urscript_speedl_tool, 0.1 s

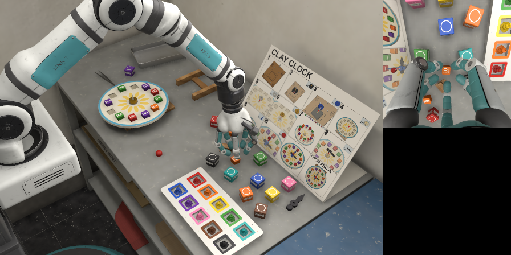R 108 992 947, 11 98 -16, -93 16 34, 39, tips 0 -28 146, 26 -8 147, 16 22 146, -16 22 147, -26 -8 147. Base. Camera 1838, -2 69 73, 100 3 0

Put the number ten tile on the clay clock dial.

speedl(in_tool([-0.009, 0.025, -0.008, -0.36, -0.16, 1.10]), a=5)
rq_move(191)
set_thumb([0.000, 0.000, 0.000])
set_index([0.000, 0.000, 0.000])
set_middle([0.000, 0.000, 0.000])
set_ring([0.000, 0.000, 0.000])
set_little([0.000, 0.000, 0.000])
set_base([0.000, 0.000, 0.00])
